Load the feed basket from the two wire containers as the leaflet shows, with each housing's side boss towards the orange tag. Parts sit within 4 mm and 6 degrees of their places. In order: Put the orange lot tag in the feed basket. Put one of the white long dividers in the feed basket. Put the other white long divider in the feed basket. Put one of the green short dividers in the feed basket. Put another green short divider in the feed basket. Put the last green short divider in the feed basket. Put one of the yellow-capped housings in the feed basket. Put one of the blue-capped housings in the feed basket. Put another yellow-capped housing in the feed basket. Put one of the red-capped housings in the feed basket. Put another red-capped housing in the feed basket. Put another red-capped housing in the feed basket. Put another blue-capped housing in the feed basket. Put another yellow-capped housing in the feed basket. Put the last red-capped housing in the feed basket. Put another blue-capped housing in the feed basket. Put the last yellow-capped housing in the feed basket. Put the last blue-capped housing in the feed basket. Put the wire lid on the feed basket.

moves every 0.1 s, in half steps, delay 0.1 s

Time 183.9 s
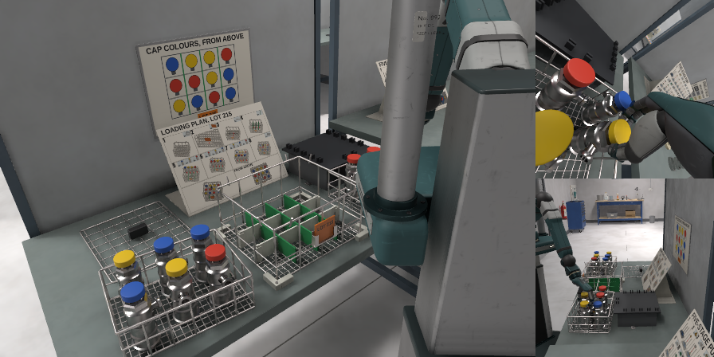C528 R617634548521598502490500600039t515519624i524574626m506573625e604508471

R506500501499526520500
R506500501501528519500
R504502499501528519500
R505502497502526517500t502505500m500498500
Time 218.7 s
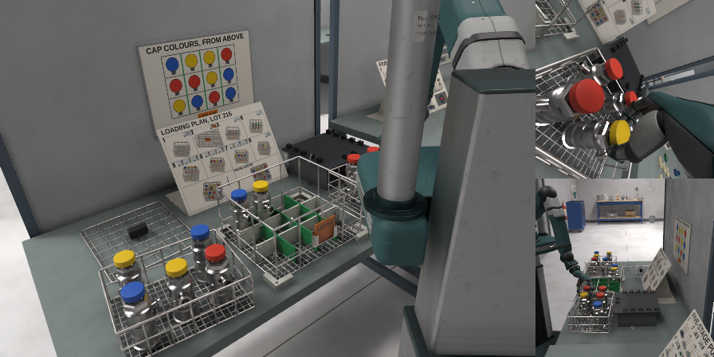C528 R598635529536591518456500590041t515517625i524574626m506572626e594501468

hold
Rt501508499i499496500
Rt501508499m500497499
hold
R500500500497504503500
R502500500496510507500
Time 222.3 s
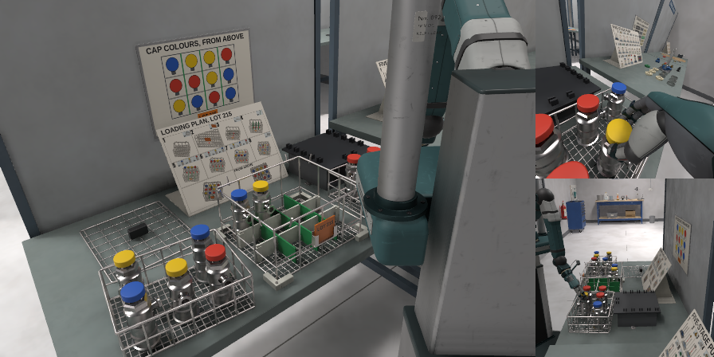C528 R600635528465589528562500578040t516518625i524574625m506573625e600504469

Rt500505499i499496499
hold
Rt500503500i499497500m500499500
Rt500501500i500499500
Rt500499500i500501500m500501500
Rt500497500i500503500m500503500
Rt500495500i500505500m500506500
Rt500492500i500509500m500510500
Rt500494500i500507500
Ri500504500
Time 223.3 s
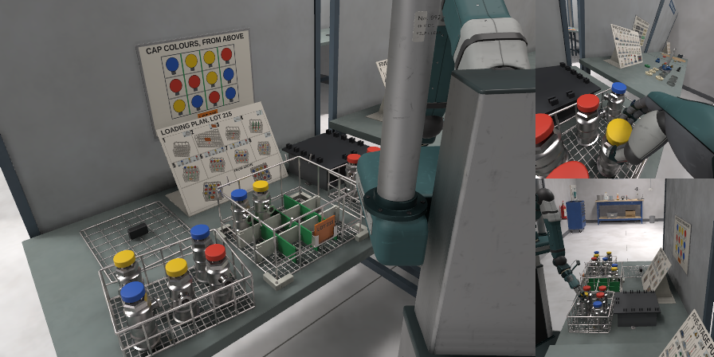C528 R600635528465589528562500578054t516512625i524581625m506581626e600504469

hold
hold
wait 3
R500498500499498498500
R500498500495494495500
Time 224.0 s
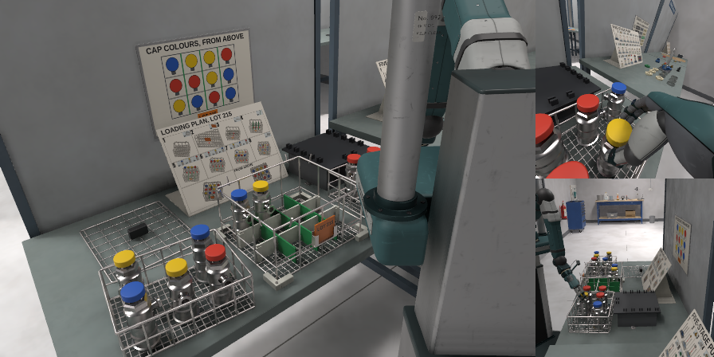C528 R600635528465589528561499579059t516510624i524583625m506584625e600504469

R500498500491486487500
R499496504488480483500
R497496505488476481500
R495498503488474481500
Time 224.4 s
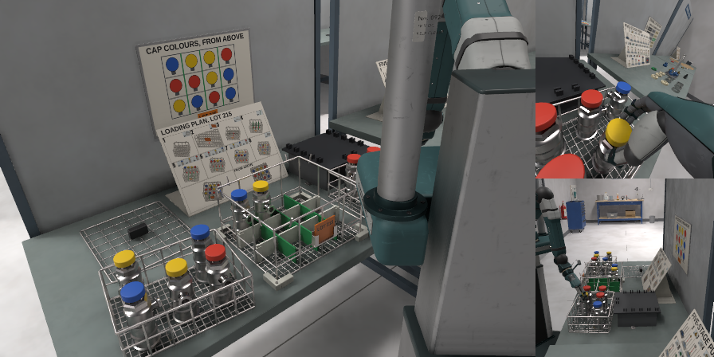C528 R600635528472595516550500587059t516510624i524583625m506584625e600502468

R495498503489472479500
R497498503491472479500
R495498503493472480500
R495498503495472480500
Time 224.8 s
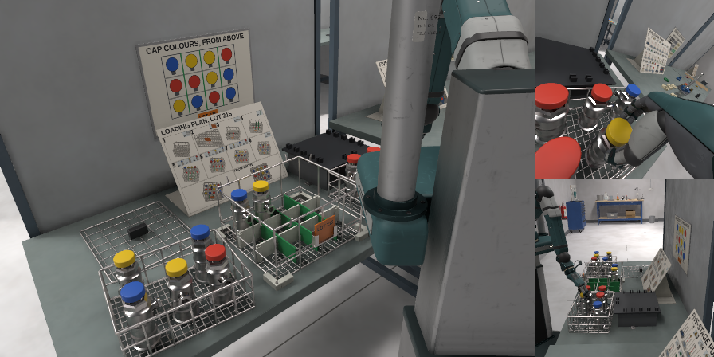C528 R599635528485599505530500595059t516510624i524583625m506584625e599500467

R495498503495470480500
R496500501497470481500
R494500500499470481500
R494500500499472481500
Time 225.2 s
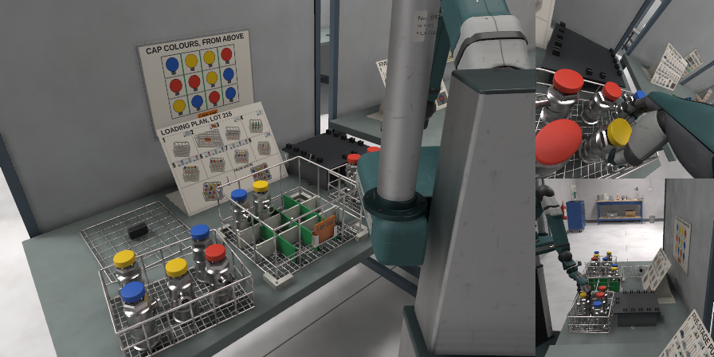C528 R599635528501600500508500600059t516510624i524583625m506584625e597500467

R496500501499470479500
R496500499501470480500
R494500499503472480500
R494500499503472480500
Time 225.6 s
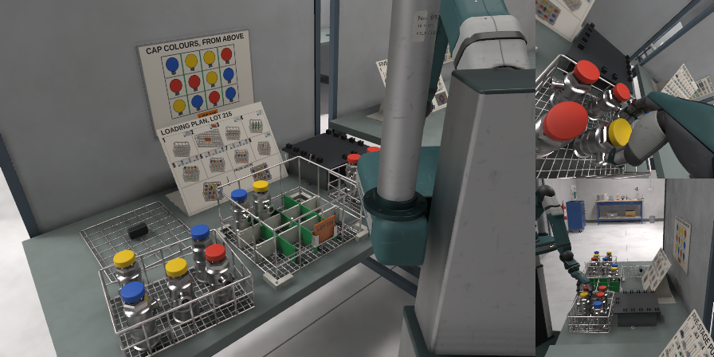C528 R599635528516599503486500599059t516510624i524583625m506584625e596500467

R495502497503472478500
R495502497505472479500
R495500497507474479500
R497500497509474480500
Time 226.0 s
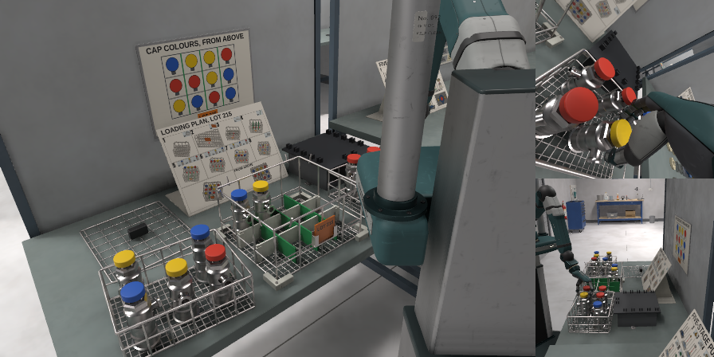C528 R598635528530595511465500594059t516510624i524583625m506584625e594500467

R497502497509476480500
R497502497509480482500
R499502498505486489500
R499500498503494495500
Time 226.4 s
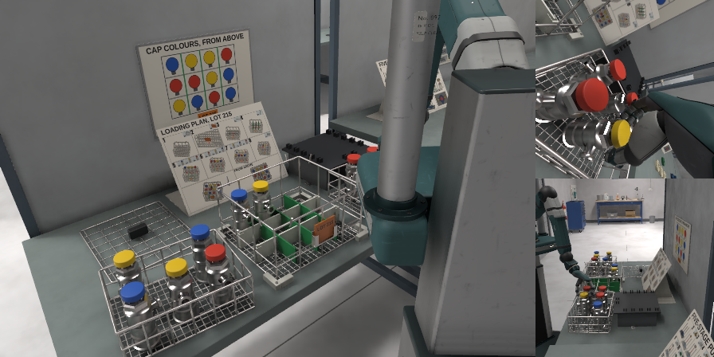C528 R598635528540589522451500587059t516510624i524583625m506584625e593501468

hold
R500500500
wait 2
R502500500499498498500t499506500i500495500m500495500
hold
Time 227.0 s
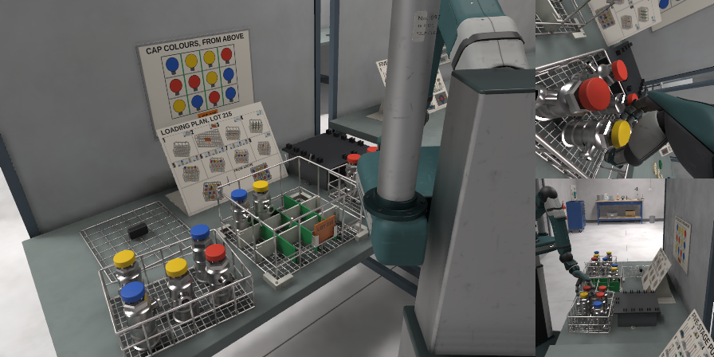C528 R598635528540589523450500587058t516510624i524583625m506584625e593501468

Ri500495500m500495500
R500500498t500504500i500495500m500495500
Rt500504500i500495500m500495500
Rt500504500i500495500m500495500
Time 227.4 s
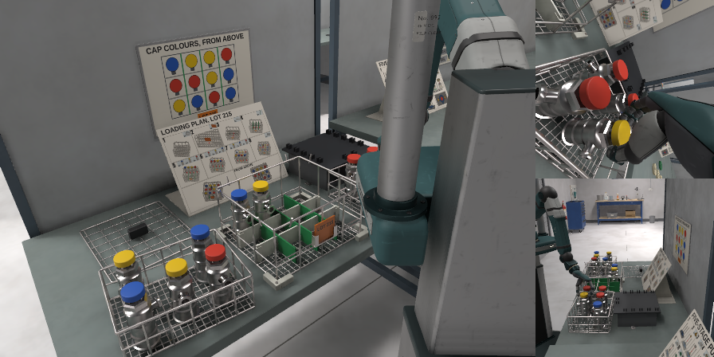C528 R598635528541588523450501586045t515516625i524577625m506577625e593501468

Rt500504500i500495500m500495500
Rt500501500i500501500m501500500
Rt500504499i500499499m500498499
Rt501508499i500497500m500497499
R500500500499504504500i499495500m500495499
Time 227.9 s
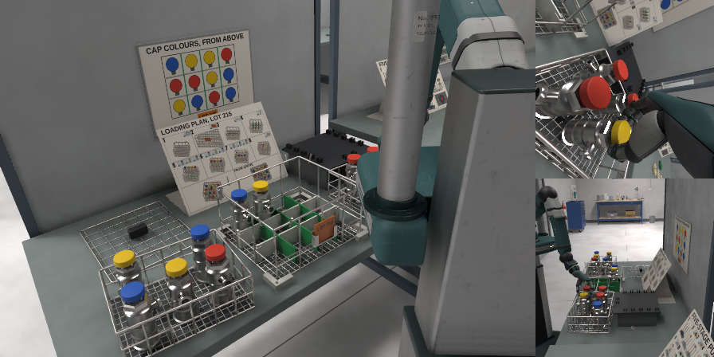C528 R598635528541588523450501586040t515519624i524575625m506575625e593501468

R501498502496508507500m500495499
R503498503493514513500t501507499i499495499m500494499
R503498503492520516500t501508499m500495499
R503498503493524519500
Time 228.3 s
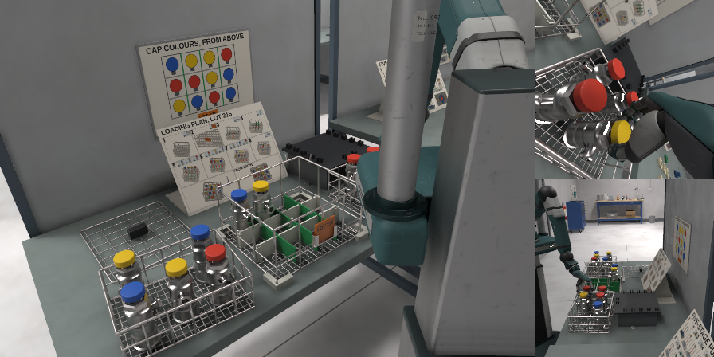C528 R598635528535593515459501591039t515519624i524573626m506573625e594501468

R503498503493526521500
R503498503493526521500
R503498503495526521500
R503498503497528520500
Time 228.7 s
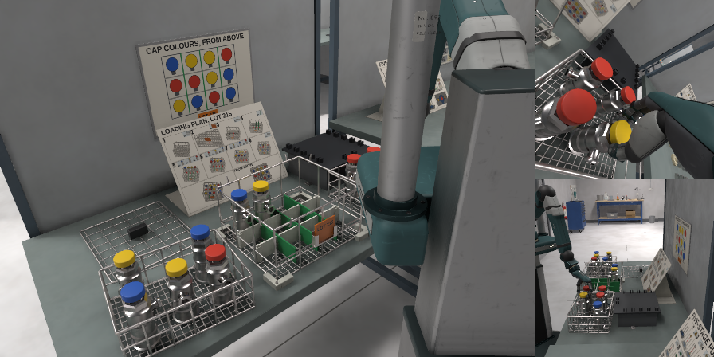C528 R598634528521598505478500597039t515519625i524573625m506573625e595500467

R506500501497528520500
R506500501497528520500
R504500501499528520500
R504500499499528520500
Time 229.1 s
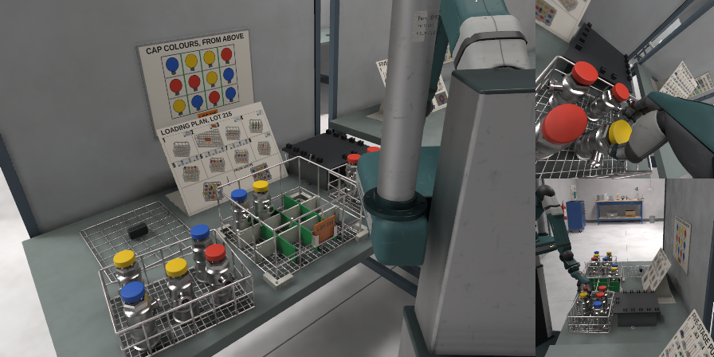C528 R599634528507600500499500600039t515519624i524573625m506573625e597500467

R504500499501528519500
R504500499503528519500
R504502499503528519500
R505502497503528519500
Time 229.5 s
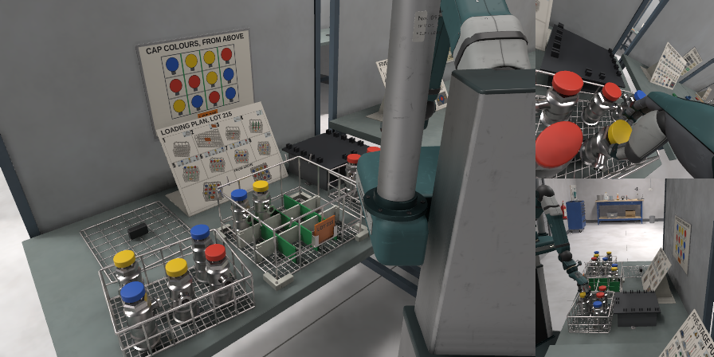C528 R599634528492600502520500598039t515519624i524573625m506573625e598500467

R505502497503528519500
R505502497506524518500
R505502497507520514500
R502502499504514509500
